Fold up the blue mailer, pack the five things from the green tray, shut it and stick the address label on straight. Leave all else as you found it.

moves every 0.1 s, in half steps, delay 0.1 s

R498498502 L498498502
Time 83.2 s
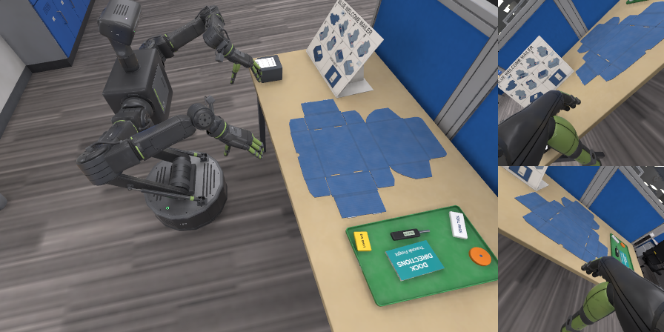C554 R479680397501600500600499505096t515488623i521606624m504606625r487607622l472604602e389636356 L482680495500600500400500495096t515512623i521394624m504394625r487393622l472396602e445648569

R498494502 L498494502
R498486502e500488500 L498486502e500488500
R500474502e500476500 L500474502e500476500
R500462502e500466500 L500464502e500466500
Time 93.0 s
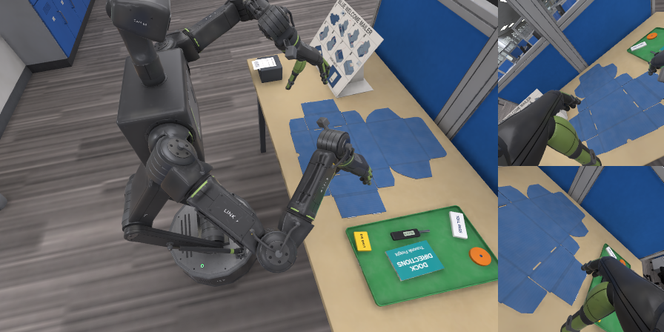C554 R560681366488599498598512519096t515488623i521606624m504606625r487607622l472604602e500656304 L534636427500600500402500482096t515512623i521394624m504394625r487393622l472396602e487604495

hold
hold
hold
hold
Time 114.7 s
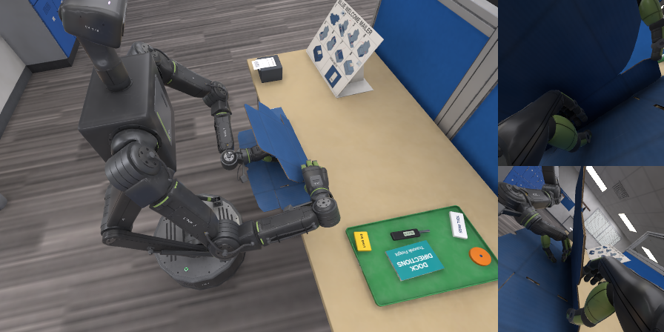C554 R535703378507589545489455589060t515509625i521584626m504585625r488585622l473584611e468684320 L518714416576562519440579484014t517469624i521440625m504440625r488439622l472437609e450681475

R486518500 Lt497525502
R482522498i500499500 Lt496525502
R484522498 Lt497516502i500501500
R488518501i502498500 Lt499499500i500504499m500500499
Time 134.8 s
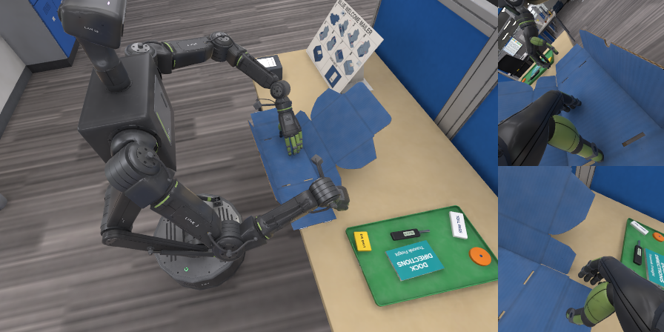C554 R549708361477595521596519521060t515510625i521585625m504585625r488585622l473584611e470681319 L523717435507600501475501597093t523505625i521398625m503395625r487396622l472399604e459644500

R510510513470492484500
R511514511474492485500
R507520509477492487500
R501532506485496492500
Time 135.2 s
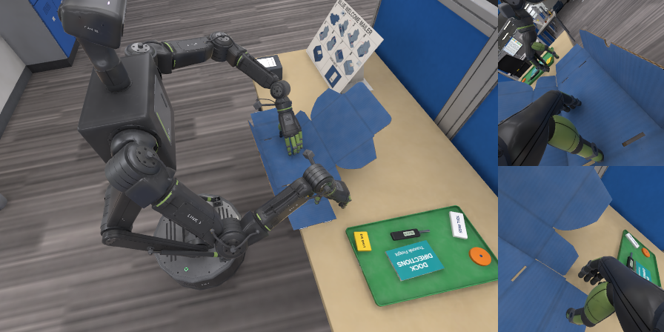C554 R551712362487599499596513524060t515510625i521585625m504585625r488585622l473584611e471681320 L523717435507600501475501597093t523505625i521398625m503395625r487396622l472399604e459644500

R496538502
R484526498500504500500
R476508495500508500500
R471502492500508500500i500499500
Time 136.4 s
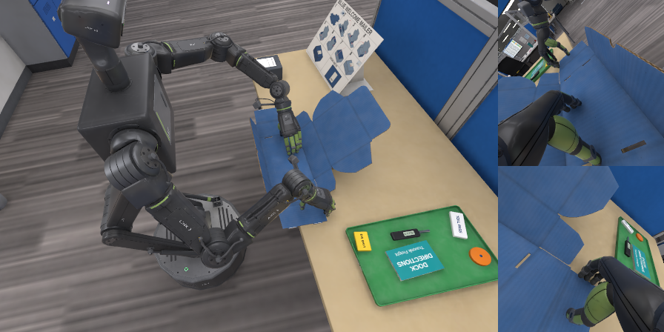C554 R539715358484598507598515511060t515510625i521583625m504586626r488585622l473584611e461686315 L522717435507600500477502597095t517507625i521398625m506396625r487396622l472399604e459644501

R513480495530506518500i500501500
R511482495532506516500m500501500
R511482495532506516500
R509484495530506516500m500502500
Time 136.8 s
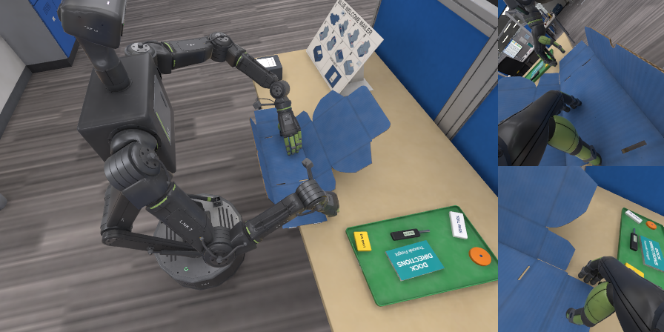C554 R541710358473591531596524511059t515509625i521584625m504583625r488585622l473584611e463685316 L522717435507600500477502597095t517507625i521398625m506396625r487396622l472399604e459644501

R509484495530506516500
R509486495532506516500l501499500
R511486495532504516500l500503499
R511486495532504516500
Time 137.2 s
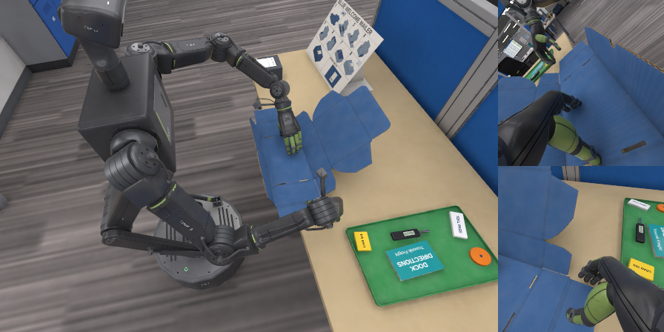C554 R542706357465577553593532515059t515509625i521584625m504584625r488585622l474582611e465684317 L522717435507600500477502597095t517507625i521398625m506397625r487396622l472399604e459644501

R508486497528506515500
R504492498517504510500
hold
hold
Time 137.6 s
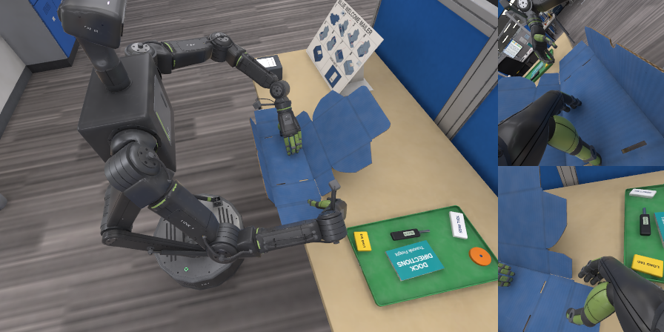C554 R543704356461566565591537518059t515509625i521584625m504584625r488585622l474583611e467683317 L522717435507600500477502597095t518508625i521398625m506397625r487396622l472399604e459644501

hold
hold
hold
R502502502
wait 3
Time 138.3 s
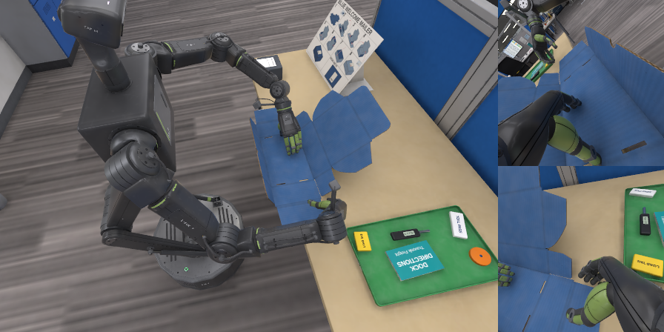C554 R543705356461566564591537517059t515509625i521584625m504584625r488585622l474583611e467683317 L522717435507600500477502597095t518508625i521398625m506397625r487396622l472399604e459644501

R529510514502496500500
R555520525504492500500
R561520531504492500500
R553518531504494500500 L499526512
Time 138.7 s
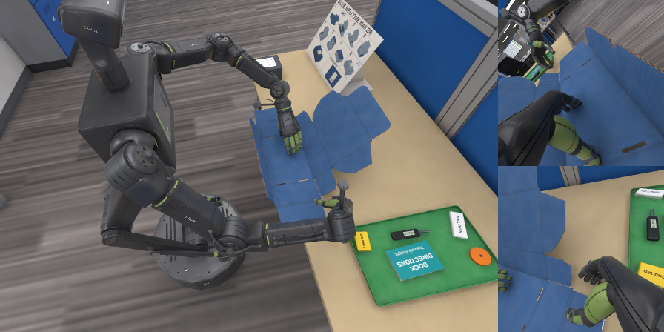C554 R552708361458564564590537523059t515509625i521584625m504584625r488585622l474583611e476677323 L522717435507600500477502597095t518508625i521398625m506397625r487396622l472399604e459644501

R528510532502496500500
R506502535
R495500542
R488496547500502500500
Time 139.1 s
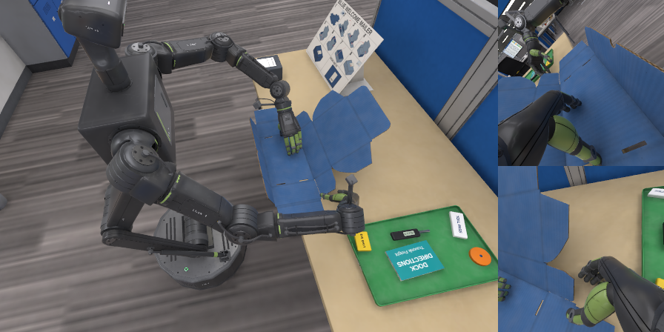C554 R555709368456563564590537525059t515509625i521584625m504584625r488585622l474583611e479675328 L522717435507600500477502597095t518508625i521398625m506397625r487396622l472399604e459644501

R474484533511504495500
R456470515519510492500
R440464515514514488500
R432462528504516482500
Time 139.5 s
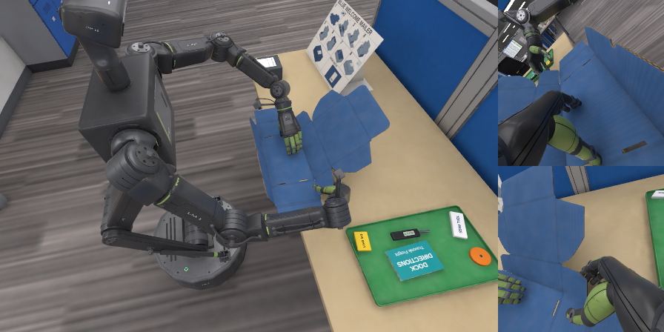C554 R547704373465560572593529521060t515509625i521585625m504584625r488585622l474583611e468686326 L522717435507600500477502597095t518508625i521398625m506397625r487396622l472399604e459644501

R432472546496516481500
R440484561492516483500i500498500
R453500571492518485500
R467512575494520485500i501497500e444530532
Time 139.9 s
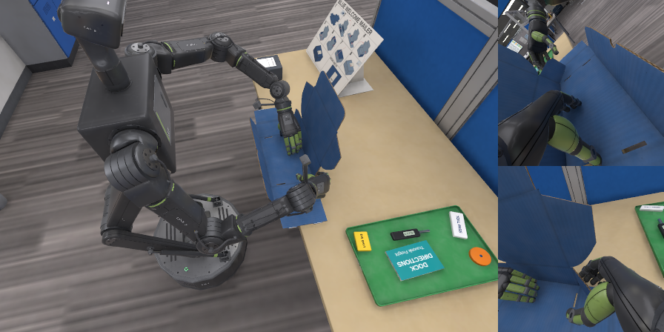C554 R535701384484567572598517506060t515509625i520586625m504584625r488585622l474583611e451696329 L522717435508600500477502597095t518508624i521398625m506397625r487396622l472399604e459644501

R479520570496520485500e458518517
R490528567497518488500i502496501e471510507
R502528555497516488500i502499501e483506504
R503526543495514489500e491506507
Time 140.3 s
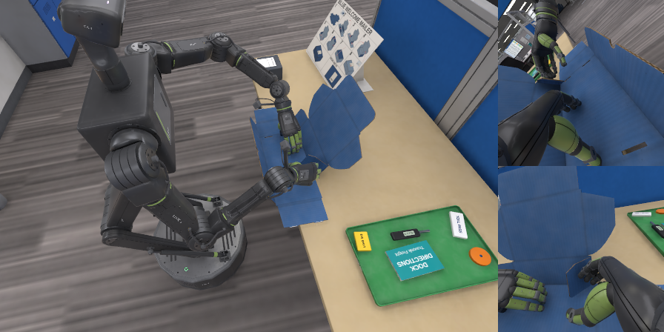C554 R533706397502570571599507490059t515509625i521583626m504584625r488585622l474583611e444698332 L522717436508600500476502597096t517509624i521398625m505398625r487396622l472399604e459644501

R503514525e495504505
Re500500502
R504500500500500500500i499501500
hold
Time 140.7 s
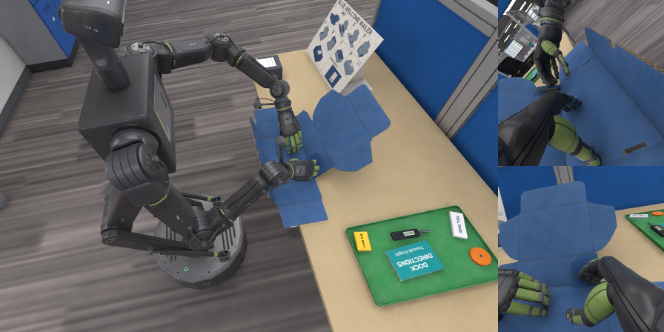C554 R533708400506571570599504487058t515509625i522582626m504584625r488585622l474583611e444699333 L522717436508600500476502597096t517509624i521398625m505398625r487396622l472399604e459644501

Ri499502499
R502502500
hold
hold
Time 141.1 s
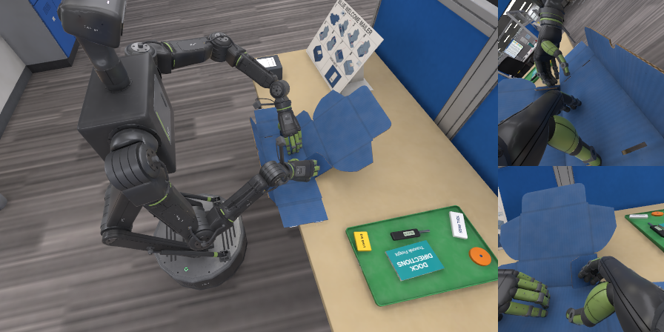C554 R533708400507571570599504487059t515509625i521584625m504584625r488585622l474584611e444699332 L522717436508600500476502597096t517509624i521398625m505398625r487396622l472399604e459645501

Ri500502500
R502500498
hold
Ri499501500
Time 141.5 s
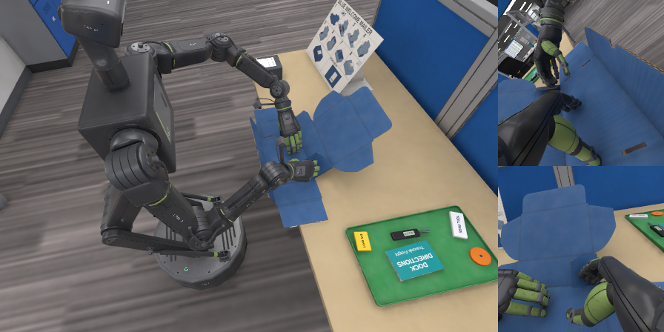C554 R533708400507571570599504487060t515509625i521585625m504584625r488585622l474584611e444699332 L522717436508600500476502597096t517509624i521398625m505398625r487396622l472399604e459644501

hold
hold
R501484476505512505500
R498470451509524509500e486502484
R491464439509528511500i500500501e483502476
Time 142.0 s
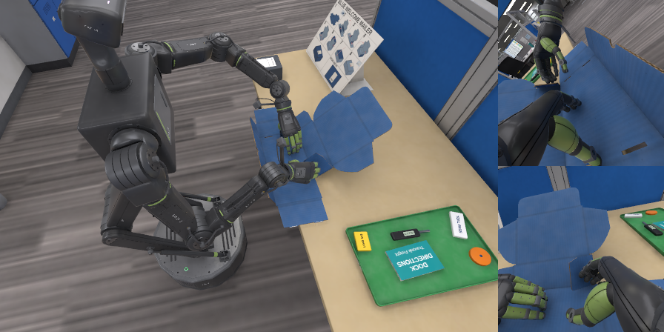C554 R533704394511569572597507478060t515509625i520585625m504584625r488585622l474584611e442699331 L522717436508600500476502597096t517509624i521398625m505398625r487396622l472399604e459644501

R486468434507526511500
R475474426499522508500i501499500
R463480421493518505500
R458484416491516505500
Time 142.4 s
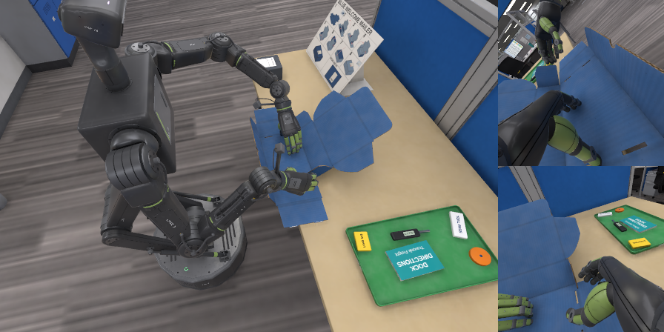C554 R527698378519569569592513462059t515509625i521584625m504584625r488585622l474584611e435700325 L522717436508600500476502597096t517509624i521398625m505398625r487396622l472399604e459645501

R458486414489516505500
R460484417489516505500
R463484423490514503500
R477492453494508503500
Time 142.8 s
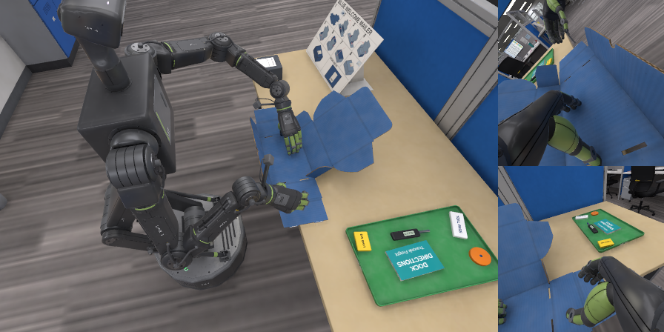C554 R518695359525575561586512450059t515509625i521584625m504584625r488585622l474584611e426698316 L522717436508600500476502597096t517509624i521398625m505398625r487396622l472399604e459645501

R494498485
R502500500
hold
hold
hold
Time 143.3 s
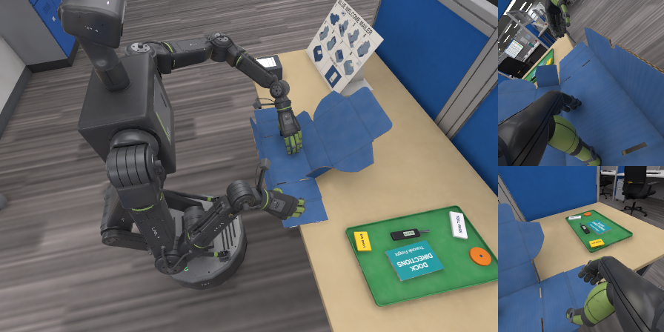C554 R517694357525576560585512449059t515509625i521584625m504584625r488585622l474584611e425698314 L522717436508600500476502597096t517509624i521398625m505398625r487396622l472399604e459645501

R477528491496502502500
R452554482493504505500
R442564479493506505500
R447560488491506505500
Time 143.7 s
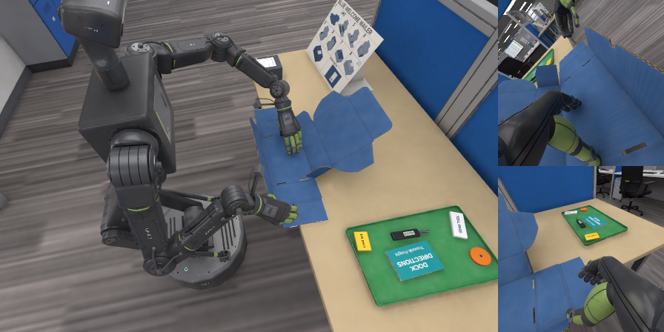C554 R508704354525578557584512446059t515509625i521584625m504584625r488585622l474584611e412697313 L522717436508600500476502597096t517509624i521398625m505398625r487396622l472399604e459645501

R466542530493508509500
R495520572494512513500
R542494568496514518500e594530572
R577478548501514524500e647514538
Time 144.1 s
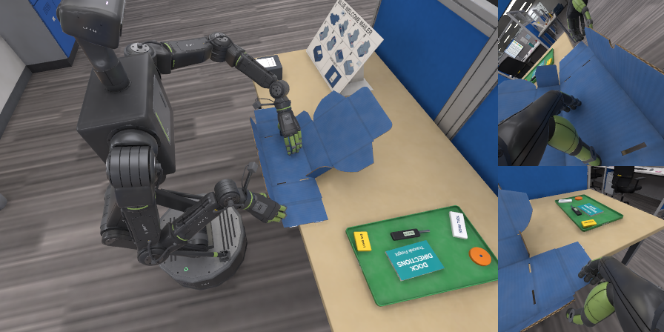C554 R507709363522583551577517439060t515509625i521584625m504584625r488585622l474584611e416701325 L522717436508600500476502597096t516509624i521398625m505398625r487396622l472399604e459645501

R575476549507510529500e652496524
R550484566510508531500e629486532
R518492583505504529500e603480531
R496498586495502524500t503499500e582478524
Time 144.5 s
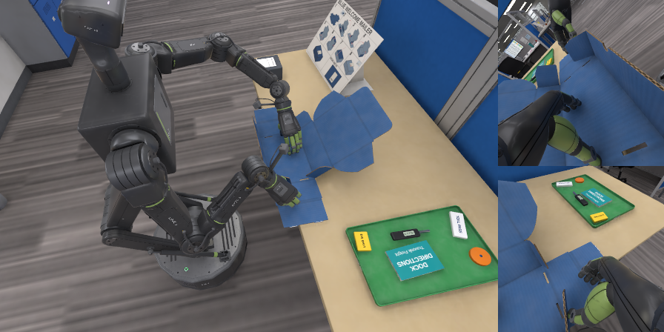C554 R517706377507583555568537436058t513511624i521584625m504584625r488585622l474584611e444699331 L522717436508600500476502597096t517509624i521398625m505398625r487396622l472399604e458645501

R479504570490498515500t503498500e548484520
R474508545493494507500e522492505
R496506503509496505500e505496472
R522500464528500505500t501492500i500505500m500506500r500505500l499507498
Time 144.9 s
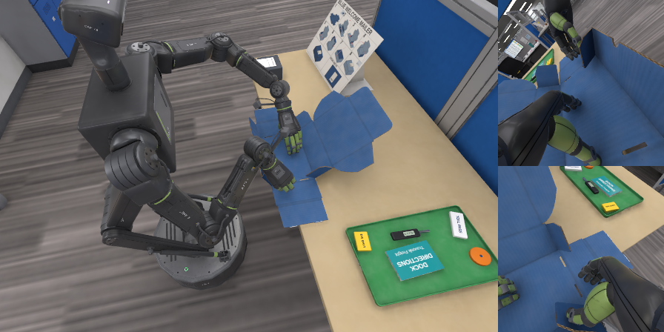C554 R514707387499585553566541436059t516510624i521584625m504584625r488585622l474584611e451696331 L522717436508600500476502597096t517509624i521398625m505398625r487396622l472399604e459645501

R533498442536502506500t501479499i500513501m500516500r500514500l499512496
R528498433536504504500t500478498i500512500
R514496417529506497500t499489499i500510500r500510500l500508497
R498496399523508493500t498500500l499507497
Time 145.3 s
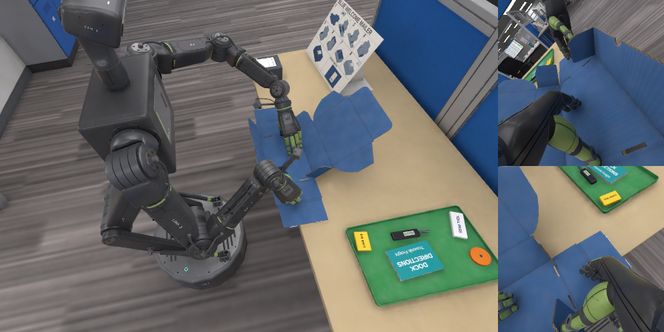C554 R519706372500569573563556447094t516489623i521598626m504599626r488599622l473594607e443697321 L522717436508600500476502597096t517509624i521398625m505398625r487396622l472399604e459645501

R491498392521510492500t499504501l499506497
R489500392519510492500
R491498394519510490500
R492498402519508492500
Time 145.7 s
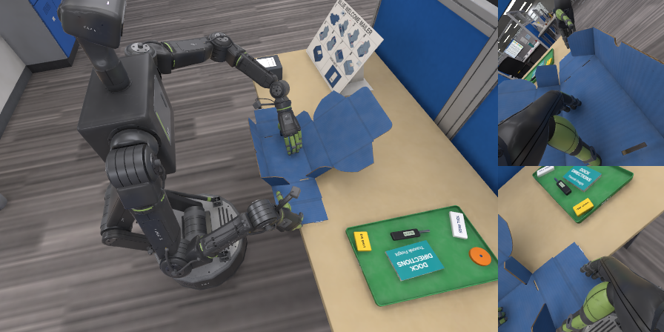C554 R516704349510556582564560452092t515493624i521600626m504600625r487601622l473598606e427695310 L522717436508600500476502597096t517509624i521398625m505398625r487396622l472399604e459645501

R495500439511506495500
R500500480
hold
hold
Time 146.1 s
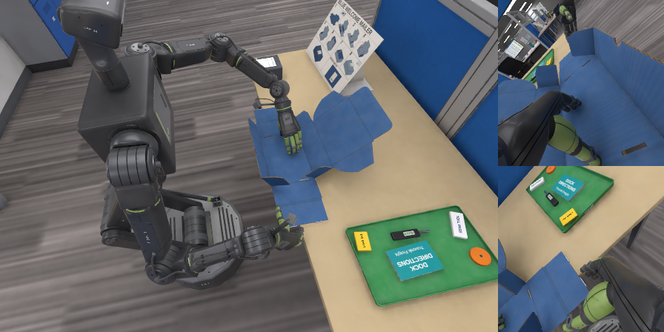C554 R516704340513551585564561453092t515493624i521600626m504600625r487601622l473597606e423695307 L522717436508600500476502597096t517509624i521398625m505398625r487396622l472399604e459645501

R502500504
hold
R494512499508500501500 L497528508
R483534492520502500500 L495530507
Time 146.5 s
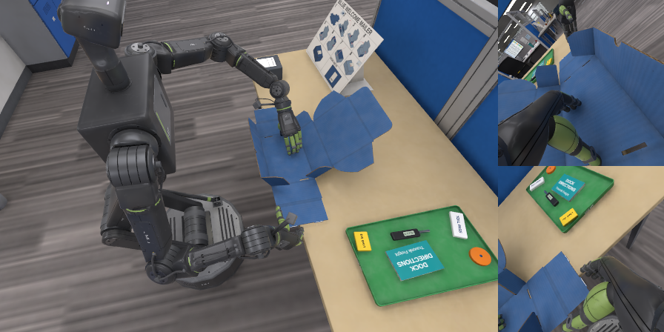C554 R515705340513550586564562454092t515493624i521600626m504600625r488601622l473597606e422695308 L522717436508600500476502597096t517509624i521398625m505398625r487396622l472399604e459645501

R473550487528504501500 L495532509
R469554486530504502500
R474546497526502501500
R480530518522502501500
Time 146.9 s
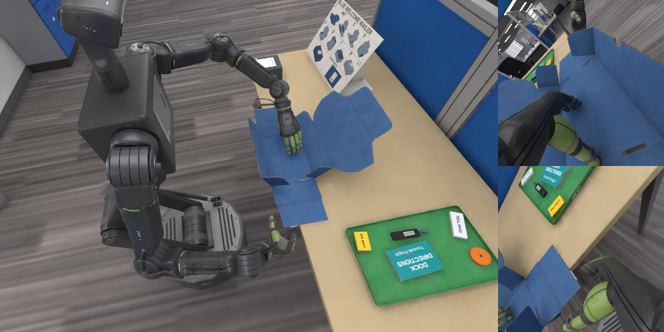C554 R508715338515531594563571467092t515493624i521600626m504600625r488601622l473597606e411696312 L522717436508600500476502597096t517509624i521398625m505398625r487396622l472399604e458645501

R485514539518500502500
R489502555512498503500
R494474550510498501500
R499434528510496499500
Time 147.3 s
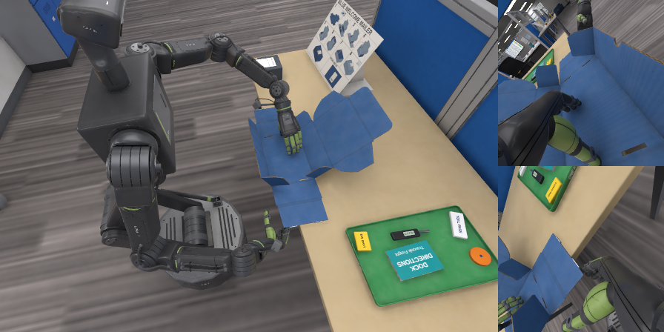C554 R505714347514520597562574475092t515493624i521601626m504600625r488601622l473597606e408698318 L522717436508600500476502597096t516509624i521398625m505398625r487396622l472399604e458645501

R502408518509494495500
R505400529505490493500i500499499
R504416537500488486500
R504442535496488479500
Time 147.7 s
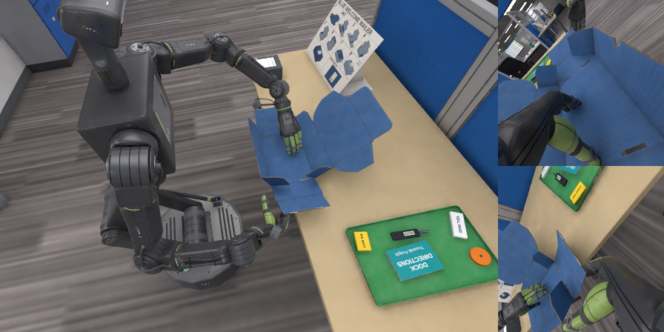C554 R505694353509516598568571482092t515493624i521600625m504600625r488601622l473597606e412697315 L522717436508600500476502597096t516509624i521398625m505398625r487396622l472399604e458645501

R503472527495490473500
R504494521494490469500
R504506519492490467500
R502510518490492467500
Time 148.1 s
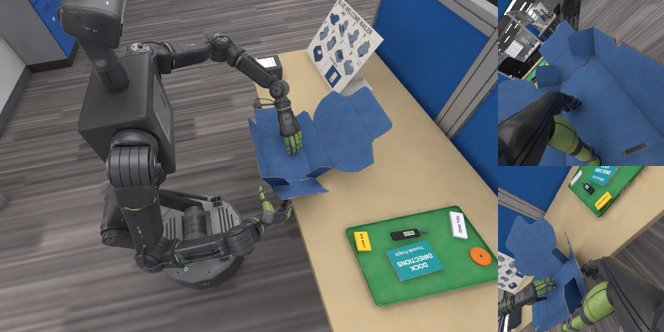C554 R505691357506520598584553485092t515493624i521600625m504600625r488601622l473597606e411698317 L522717436508600500476502597096t516509624i521398625m505398625r487396622l472399604e458645501

R502510518492492467500i501500501
R502510518492490465500
R502510518490492467500
R502510518490492467500e483498506
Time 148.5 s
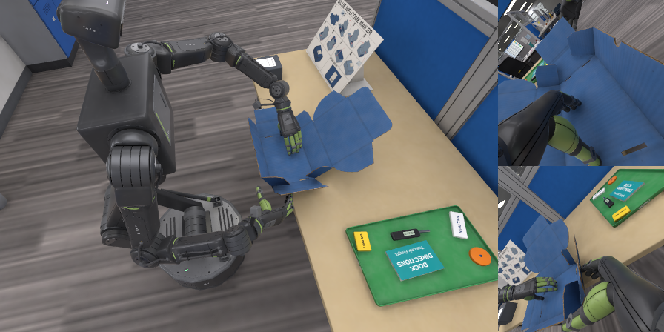C554 R505694360506525597595528487092t515493624i521601625m504600625r488601622l473597606e406699321 L522717436508600500476502597096t516509624i521398625m505398625r487396622l472399604e458645501

R506510519492490467500
R512512516494486469500i500499500
R523514513493480473500i500499500
R535516510495474477500
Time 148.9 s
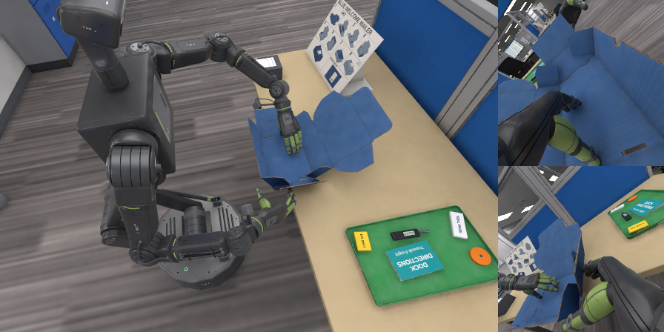C554 R506696363502530595600504497092t515493624i521600625m504600625r488601622l473597606e408699320 L522717436508600500476502597096t516509624i521398625m505398625r487396622l472399604e459645501

R543516507496470479500
R548516506496470479500
R547516508496470479500
R547516508496470481500
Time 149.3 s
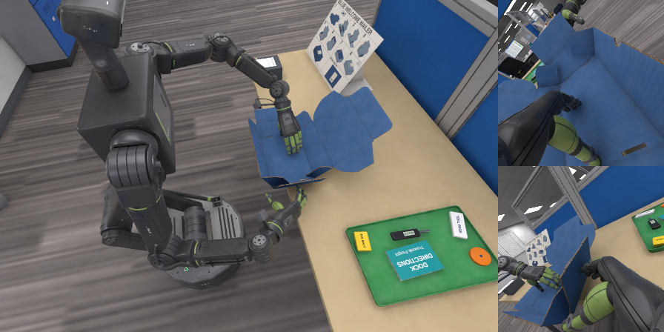C554 R515700364486533593597488519091t515493624i521599626m504600625r488601622l473597606e425699317 L522717436508600500476502597096t516509624i521398625m505398625r487396622l472399604e458645501

R559514511495482487500i500501500
R576512517498502498500
R590512523499510508500
R598514526496510516500i501501500
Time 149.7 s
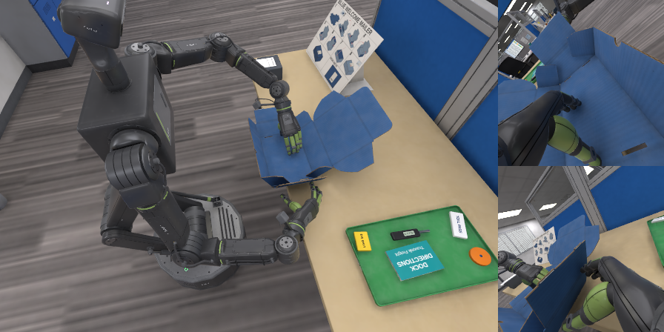C554 R530703367482534592596486524091t515493624i521600626m504600625r488601622l473597606e442697320 L522717436508600500476502597096t517509624i521398625m505398625r487396622l472399604e458645501

R604514525493506521500i501502500
R604516525493502523500
R587514527494492517500i500499500
R561510531495478509500t501502500 L495532509
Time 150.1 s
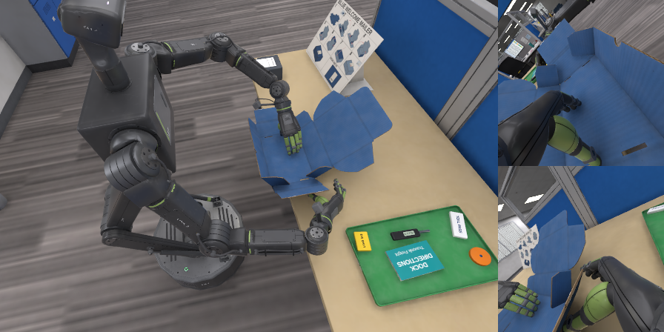C554 R551706372476534591597501525093t514492624i521601626m504600625r488601622l473598606e465687325 L522717436508600500476502597096t517509624i521398625m505398625r487396622l472399604e458645501

R534506536495470505500
R517502540496468503500
R503500541496472502500
R493498541496478502500t502502501
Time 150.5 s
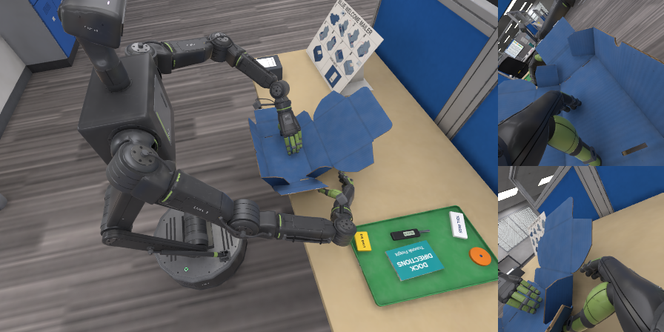C554 R554706380455534582588504547092t514492624i521600626m504600625r488601622l473598606e484670333 L522717436508600499476502597096t517510624i521398625m505399624r487396622l472399604e458645501

R485498542496484502500
R479496540496488500500t502503501
R480500530496494500500i500501500
R490500517498498500500
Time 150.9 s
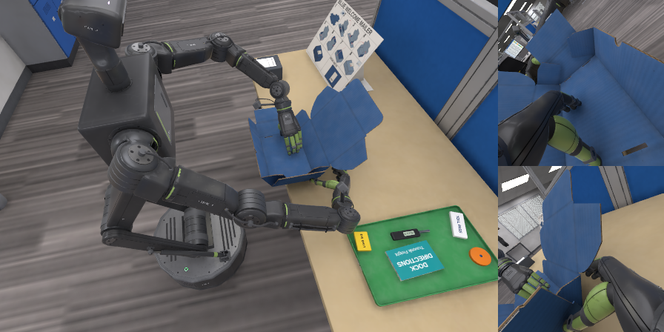C554 R550706388447536577583505555091t514494624i521600626m504600625r488601622l473598606e484670336 L522717436508600499476502597096t517510624i521398626m505399624r487396622l472399604e458645501

Rt502501501
hold
Rt503501501
R490498503498500498500t503501500i500499499
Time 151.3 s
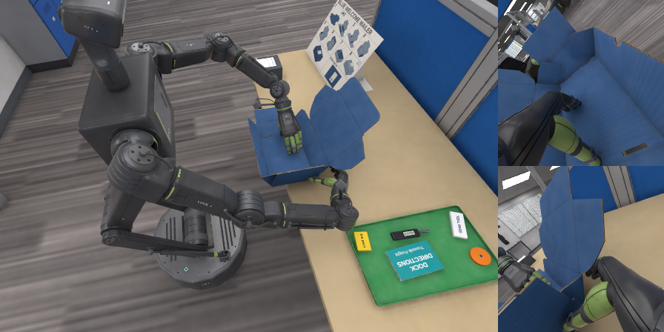C554 R550706388447537576583505556091t514494625i521601626m504600625r488601622l473598606e484671336 L522717436508600499476502597096t517510624i521398626m505399624r487396622l472399604e458645501

R468494502495500493500t501502500i500499500m500499500
R451492502493500489500t501506501i500497501m500498500
R445490503497506496500t501509502i500495502m500497500
R447490504498512504500t502506501i500496501r500494500l500498501
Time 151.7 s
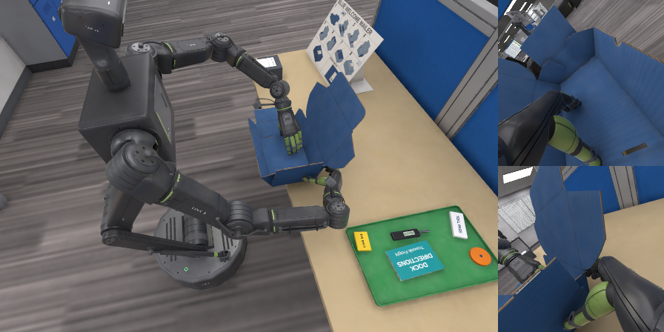C554 R542704388449543575584503555083t513500626i521599626m504598625r488601622l473598605e472683331 L522717436508600499476502597096t517510624i521398626m505399624r487396622l472399604e458645501

R463490504498508516500t502501500l500497501
R485490504497500526500t502497500i500499500
R502490504496496532500r500498500
R509490505496494536500t503497500l499501500
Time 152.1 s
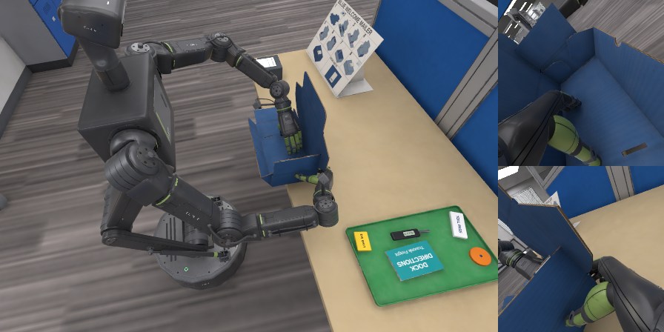C554 R537702388445536575583518553083t512499626i521598626m504597625r487595622l473592608e470685330 L522717436508600499476502597096t517510624i521398626m505399624r487396622l472399604e458645501

R511488505494494536500t503498499r500501500
R511488505494496536500
R511490507496502536500t502500500i500501500m500502500r500504500l499507497
R511492507496508534500t502500500
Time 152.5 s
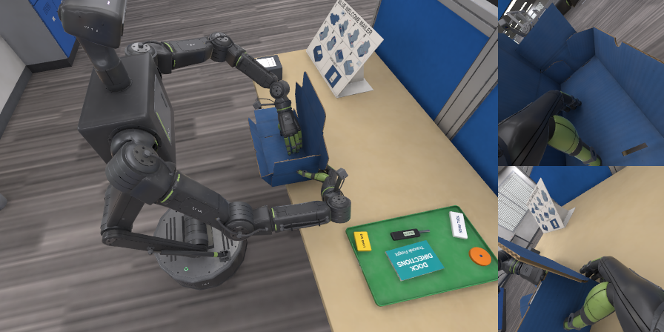C554 R539699389435522573574541554086t513496625i521598626m504598625r487598622l472595607e478678332 L522717436508600499476502597096t517510624i521398626m505399624r487396622l472399604e458645501

R505492509493514525500t502500500
R501494510490522515500t502500500i500501499r500501500
R495496511490528503500
R488498513489530495500t501499500
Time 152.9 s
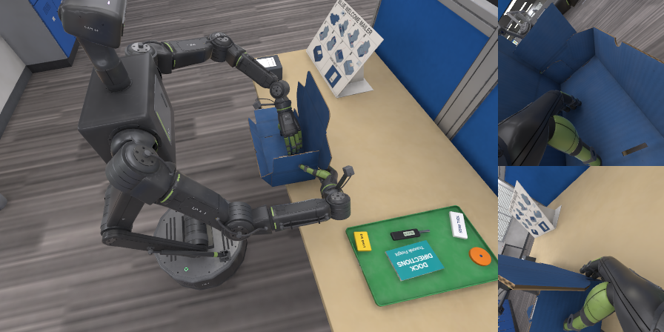C554 R540698391444519581575553540088t514495625i521599626m503599625r487601621l472600605e473682330 L522717436508600499476502597096t517510624i521398626m505399624r487396622l472399604e458645501

R484500514490528487500m501501500
R484502516490526479500
R484506516491524475500t501500500
R484508518491524473500
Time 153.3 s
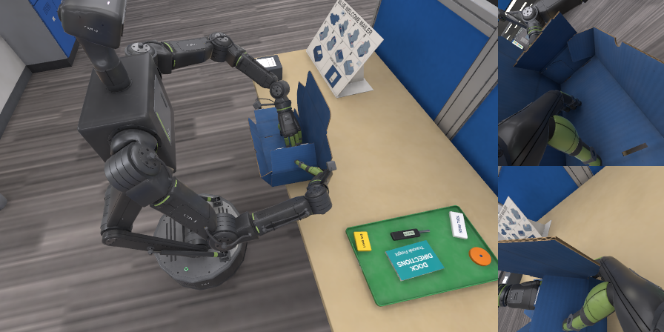C554 R538698393465532588588544520090t516495625i521599625m504600625r487602621l472600605e461690327 L522717436508600499476502597096t517510624i521398626m505399624r487396622l472399604e458645501

R488506515494516481500
hold
R497504510
hold
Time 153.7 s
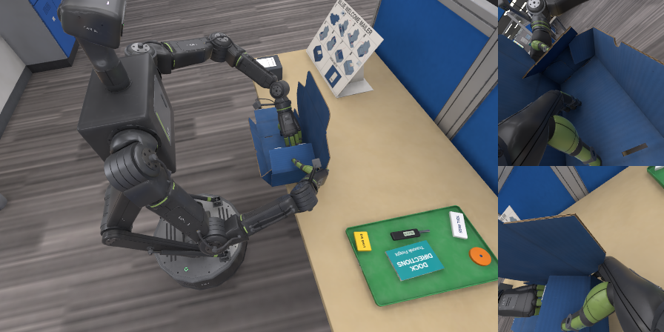C554 R537699394474535590592537512091t517494624i521599625m504600625r487602621l472600605e457693327 L522717436508600499476503597096t517510624i521398626m505399624r487396622l472399604e458645501

hold
R497504508
R497504506
L495522509
R499504506 L495508509
L488484515
L480458518t499497501i500502501m500502501r500508500l500505502
